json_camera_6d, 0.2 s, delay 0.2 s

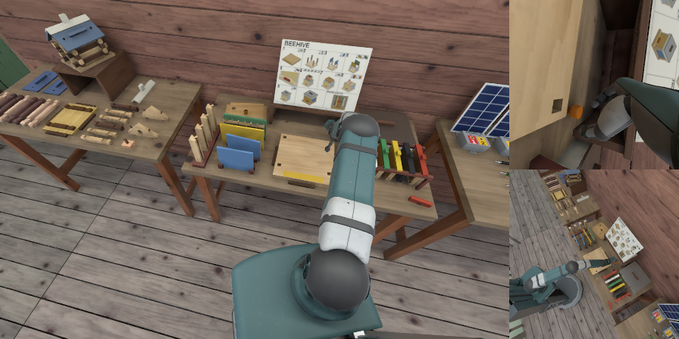R 417 -190 1122, 64 16 75, -41 -75 52, 28, tips 15 17 124, 15 76 125, 6 43 74. Base. Head -9 55. Camera 870, 0 -57 -82
{"arm": {"position": [0.417, -0.190, 1.122], "rotation": [-0.645, 0.644, 0.411, -0.415, -0.747, 0.520], "gripper": 0.028, "thumb": [0.015, 0.017, 0.124], "index": [0.015, 0.076, 0.125], "middle": [0.006, 0.043, 0.074]}, "base": [0.000, 0.000, 0.000], "head": [-0.158, 0.965]}

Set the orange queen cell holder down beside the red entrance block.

{"arm": {"position": [0.417, -0.177, 1.148], "rotation": [-0.644, 0.643, 0.415, -0.413, -0.748, 0.519], "gripper": 0.028, "thumb": [0.015, 0.017, 0.124], "index": [0.016, 0.076, 0.125], "middle": [0.006, 0.044, 0.074]}, "base": [0.000, 0.000, 0.000], "head": [-0.158, 0.965]}
